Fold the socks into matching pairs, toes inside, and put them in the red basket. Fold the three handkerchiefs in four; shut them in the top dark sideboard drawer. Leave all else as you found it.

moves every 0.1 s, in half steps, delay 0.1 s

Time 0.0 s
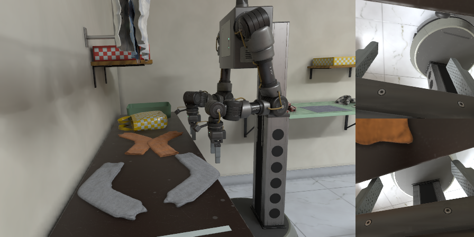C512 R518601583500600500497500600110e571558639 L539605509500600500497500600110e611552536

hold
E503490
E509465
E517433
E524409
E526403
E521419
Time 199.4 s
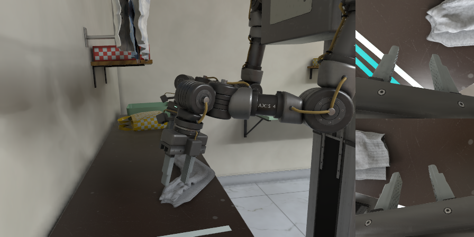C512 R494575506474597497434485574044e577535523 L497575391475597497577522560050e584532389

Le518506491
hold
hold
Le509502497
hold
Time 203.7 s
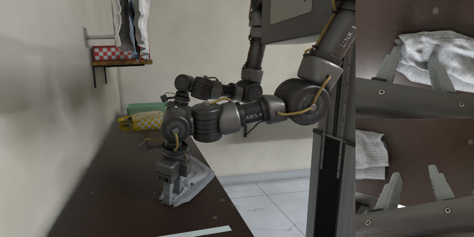C512 R494575506474597497434485574044e577535523 L494594406491599514546492589044e576528400

hold
L502506500500500498497
hold
L502506500502500498497
hold
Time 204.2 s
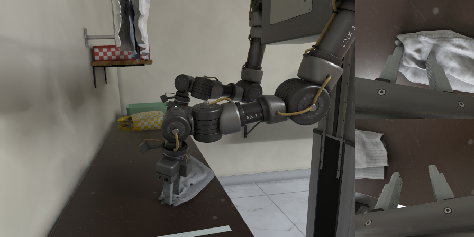C512 R494575506474597497434485574044e577535523 L494594406491599514546492589036e576528400

L502506502500500500497
L502506502500500500500
L504506501500500500497
hold
L502506500500500498497
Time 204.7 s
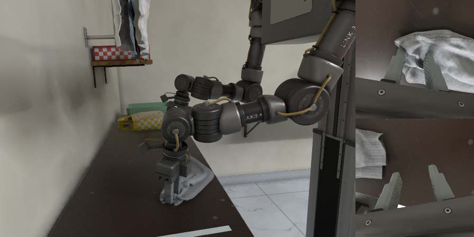C512 R494575506474597497434485574044e577535523 L494594406491599514545492589030e576528400

hold
L502504500500500500497
hold
L502504500500500500497
hold
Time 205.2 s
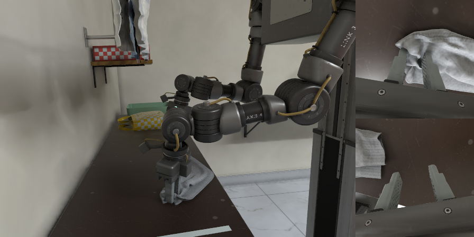C512 R494575506474597497434485574044e577535523 L494594406491599514545492589022e576528400

L502506500500500500497
hold
L502504500500500500497
hold
L500506500500500498497
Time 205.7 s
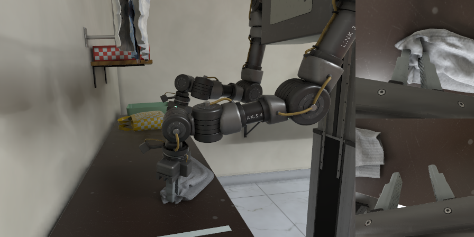C512 R494575506474597497434485574044e577535523 L494594406491599514545492589017e576528400

hold
L500506498500500500497
hold
L502506498500500500497
hold
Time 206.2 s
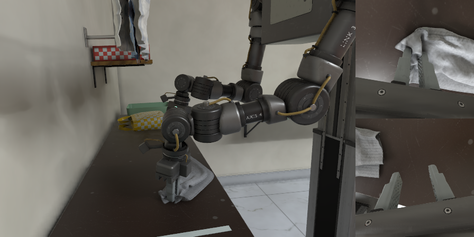C512 R494575506474597497434485574044e577535523 L494594406491599514545491589011e576528400

L502506498500500500497
hold
hold
hold
hold
L504498503500500502497
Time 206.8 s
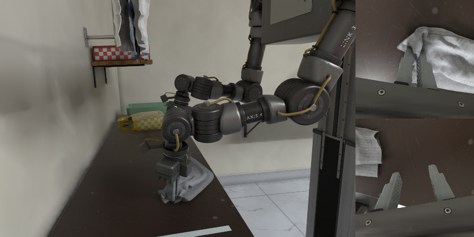C512 R494575506474597497434485574044e577535523 L494594406491599515545491589008e576528400

L505488507499500504504
L508476513499498506504
L509468518499496508500
L513466522498496510500
L512464524500496510500
